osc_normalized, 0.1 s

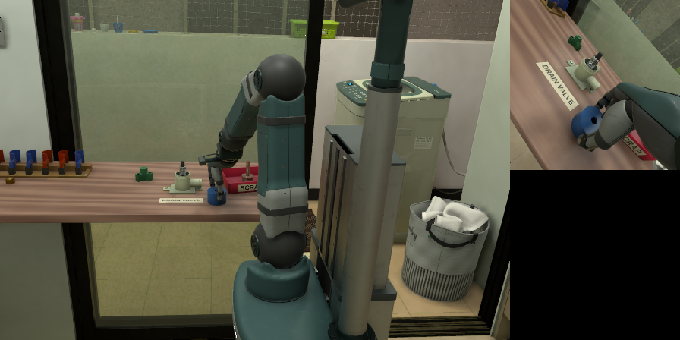R 182 -428 32, 0 0 -100, 24 -97 0, 36, tips 15 11 125, 15 80 125, 6 44 74. Base. Camera 218 878 622, -11 -92 -37, -99 10 4

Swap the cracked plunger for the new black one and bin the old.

[0.000, 0.000, 0.000, 0.000, 0.000, 0.000, 0.61, 0.001, 0.040, -0.006, 0.001, -0.038, -0.006, 0.000, 0.000, 0.000, 0.000, 0.000, 0.000]
